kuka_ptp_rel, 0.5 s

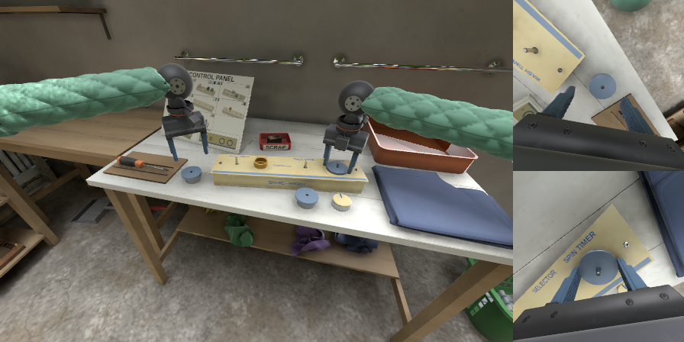R joints 92 50 -85 113 93 -95 -86, 710 -209 68, 0 0 -100, -51 -86 0, 66. L joints 102 56 -93 116 99 -93 -91, 690 255 105, 0 -1 -100, -49 87 -1, 82. Torso joints 444. Base. Camera 149 7 439, 81 6 -59, 8 -100 0

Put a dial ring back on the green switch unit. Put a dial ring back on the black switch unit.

R: PTP_REL {A1 0.02, A2 -0.03, A3 0.02, A4 -0.06, A5 0.03, A6 -0.04, A7 -0.02}
R: GRIP(56.1)
L: PTP_REL {A1 -0.79, A2 1.31, A3 -0.99, A4 0.44, A5 -1.20, A6 1.12, A7 -1.01}
SET_base({forward 0.1, left -0.1, turn_left -0.01})
